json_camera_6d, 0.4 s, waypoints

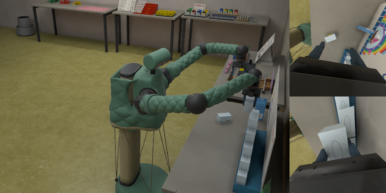R 692 52 1975, -1 89 46, 92 19 -33, 55. L 758 -173 2411, -1 89 46, 92 19 -34, 79. Base. Camera 1334, 1 -89 -46
{"right": {"position": [0.692, 0.052, 1.975], "rotation": [0.383, -0.417, 0.824, 0.924, 0.187, -0.335], "gripper": 0.055}, "left": {"position": [0.758, -0.173, 2.411], "rotation": [0.393, -0.416, 0.820, 0.920, 0.188, -0.345], "gripper": 0.079}, "base": [0.000, 0.000, 0.000]}

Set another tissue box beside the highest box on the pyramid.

{"right": {"position": [0.727, 0.069, 1.959], "rotation": [0.389, -0.409, 0.825, 0.921, 0.186, -0.342], "gripper": 0.053}, "left": {"position": [0.758, -0.172, 2.411], "rotation": [0.393, -0.416, 0.820, 0.920, 0.187, -0.345], "gripper": 0.079}, "base": [0.000, 0.000, -0.001]}
